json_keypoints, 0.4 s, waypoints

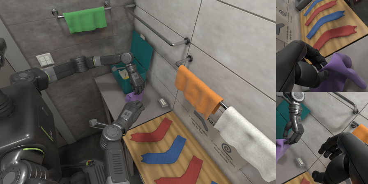R 426 -70 1145, 45 35 -82, 65 51 57, 41, tips 14 19 124, 21 75 126, 4 75 126, -13 76 122, -28 77 109. L 541 154 1017, 0 1 -100, -13 99 1, 5, tips 16 -39 123, 22 -59 126, 4 -59 124, -13 -54 121, -27 -55 109. Base. Camera 250 -476 1755, 30 61 -73, 90 -44 0
{"right": {"points": [371.7, -112.2, 1243.6, 406.0, -85.4, 1127.7, 445.3, -54.7, 1162.4], "thumb": [14.5, 19.1, 124.4], "index": [21.1, 74.9, 125.5], "middle": [3.6, 74.9, 125.5], "ring": [-12.6, 75.5, 121.7], "little": [-27.6, 77.5, 109.3]}, "left": {"points": [541.3, 153.4, 1137.5, 539.8, 166.7, 1017.6, 542.9, 142.1, 1017.4], "thumb": [16.5, -39.1, 123.3], "index": [21.9, -59.3, 125.8], "middle": [4.4, -58.6, 124.4], "ring": [-12.9, -53.7, 121.4], "little": [-27.0, -55.2, 109.3]}, "base": [0.0, 0.0, 0.000]}

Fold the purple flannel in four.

{"right": {"points": [371.5, -112.0, 1243.7, 405.7, -85.3, 1127.7, 445.2, -54.5, 1162.5], "thumb": [14.6, 18.9, 124.5], "index": [21.1, 75.0, 125.5], "ring": [-12.6, 75.6, 121.7], "little": [-27.5, 77.9, 109.3]}, "left": {"points": [537.7, 162.3, 1168.2, 533.4, 172.6, 1048.3, 541.1, 154.2, 1048.1], "thumb": [17.1, -55.0, 117.1], "index": [20.1, -45.6, 120.9], "middle": [4.4, -53.6, 123.4], "ring": [-12.9, -52.7, 121.4], "little": [-27.0, -54.2, 109.3]}}
